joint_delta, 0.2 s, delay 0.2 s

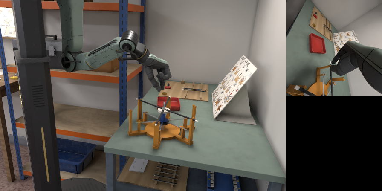R joints 60 -9 125 37 -86 -74, 387 -273 158, 19 -29 -94, 95 28 11, 0, tips 20 44 148, 22 68 150, 7 53 89, -13 49 80. Torso joints 781. Base. Camera -207 -1142 470, 47 82 -32, 87 -49 3

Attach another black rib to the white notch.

R319529427444613557501t500499501i500502500m500500500r500500500 B500500500
